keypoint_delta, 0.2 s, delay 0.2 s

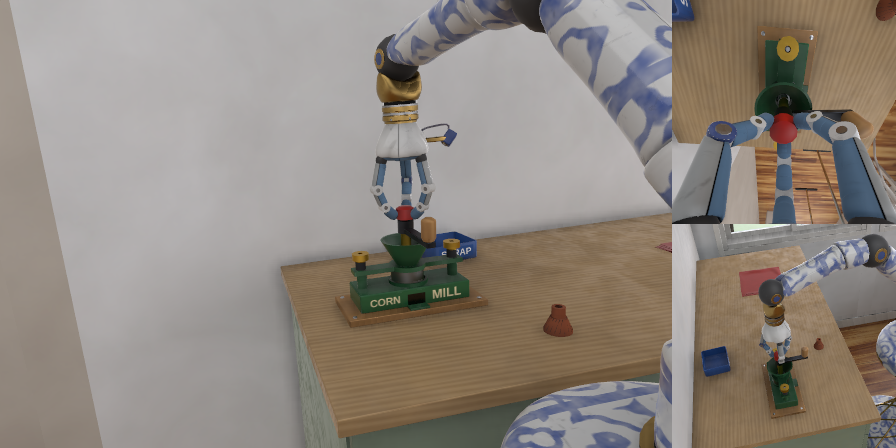R 105 193 871, 0 100 0, -24 0 -97, 27, tips 0 -22 147, 19 10 147, -18 11 147. Base. Camera 369, -2 23 97, 100 8 0

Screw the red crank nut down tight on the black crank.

R500500500515500469485500530t500515493i483491491m517490490 B500500500
